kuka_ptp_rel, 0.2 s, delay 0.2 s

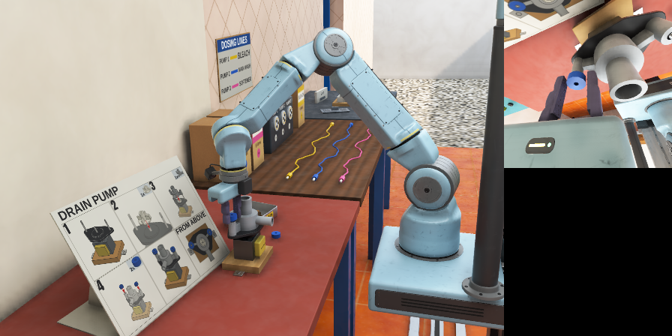R joints 9 35 46 106 -48 61 -130, 508 189 151, 1 0 -100, -26 -96 0, 32. Torso joints 545. Base. Camera 51 1283 643, 33 -89 -30, -94 -33 -5

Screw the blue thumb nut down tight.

PTP_REL {A1 -3.22, A2 -1.71, A3 -4.59, A4 0.41, A5 3.96, A6 -1.77, A7 19.37}
GRIP(0.0)
